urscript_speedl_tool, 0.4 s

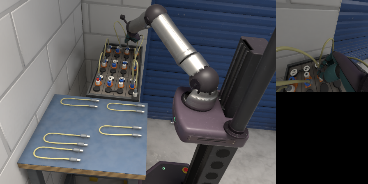R -13 685 1448, -43 84 34, 63 1 77, 2, tips 16 35 124, 17 58 125, 7 45 63, -10 43 56, -22 42 51. Base. Camera 792, 5 61 79, 100 -9 0

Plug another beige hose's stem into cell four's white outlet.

speedl(in_tool([-0.018, -0.002, 0.025, 0.00, -0.03, 0.00]), a=5)
rq_move(254)
set_thumb([0.000, 0.000, 0.000])
set_index([0.000, 0.000, 0.000])
set_middle([0.000, 0.000, 0.000])
set_ring([0.000, 0.000, 0.000])
set_little([0.000, 0.000, 0.000])
set_base([0.000, 0.000, 0.000])
